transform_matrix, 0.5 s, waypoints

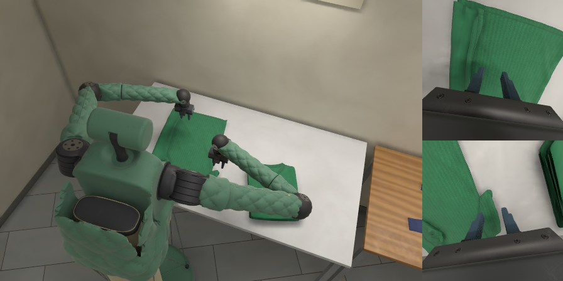R 503 -275 948, 0 0 -100, -8 -100 0, 39. L 787 12 944, 12 0 -99, 0 -100 0, 38. Base. Camera -559 -487 2609, 58 14 -80, 27 -96 2
right matrix: 0.997 -0.080 -0.001 0.503 -0.080 -0.997 0.002 -0.275 -0.001 -0.002 -1.000 0.948; gripper: 0.039
left matrix: 0.993 0.001 0.121 0.787 0.000 -1.000 0.004 0.012 0.121 -0.004 -0.993 0.944; gripper: 0.038
base: 0.000 0.000 0.000

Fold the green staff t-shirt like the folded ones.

right matrix: 0.994 -0.113 0.002 0.377 -0.113 -0.994 0.005 -0.259 0.002 -0.005 -1.000 0.920
left matrix: 0.982 0.006 0.189 0.889 0.006 -1.000 0.003 -0.158 0.189 -0.002 -0.982 0.920
